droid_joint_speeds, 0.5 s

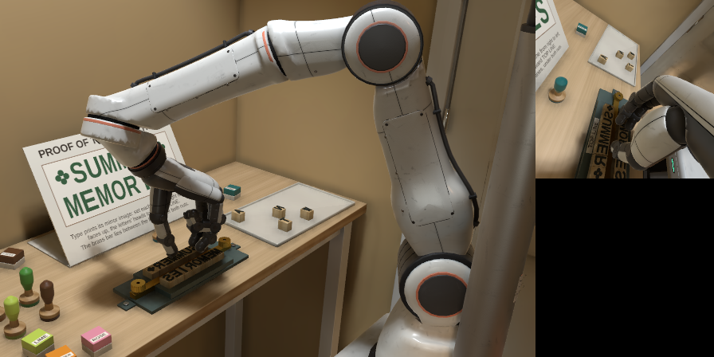R joints -31 14 102 -62 110 103, 494 127 66, 0 0 -100, -20 -98 0, 31, tips 21 40 177, 33 92 178, 9 93 178, -14 57 94, -30 56 84. Torso joints 372. Base. Camera -209 731 571, 60 -71 -37, -75 -66 5

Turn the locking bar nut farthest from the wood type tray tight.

[-0.31, -0.37, 0.46, -0.05, -0.93, -0.50, 0.77, 0.000, 0.000, 0.000, 0.000, 0.000, 0.000, 0.000, 0.000, 0.000, 0.000, 0.000, 0.000, 0.000, 0.000, 0.000, 0.000, 0.000, 0.000, 0.000]
